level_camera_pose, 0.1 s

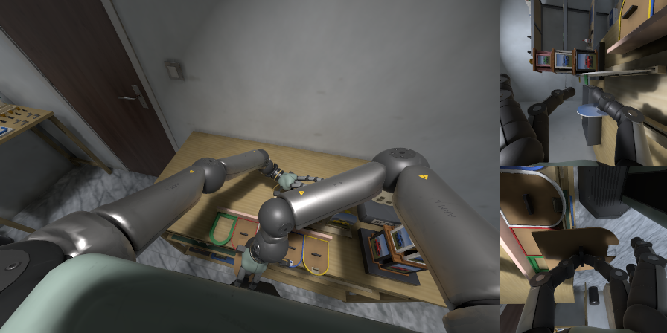R -10 623 116, -24 97 4, -15 0 -99, 0, tips 0 -12 143, 23 77 145, 0 5 146, -23 77 145. L 246 609 339, 77 14 -62, -11 99 8, 26, tips 0 23 145, 23 -103 129, 0 -21 146, -23 -102 129. Base. Head 11 50. Camera 743, 0 77 64, 100 0 0
R498656279476597504485500401000t500500500i500500500m500500500r500500500 L562652335577514438489599508026t500500500i500500500m500500500r500500500 B500500500 E500500

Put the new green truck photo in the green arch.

Rt500512495m500480489 L565654330577514438489599508019t500496500m500504500
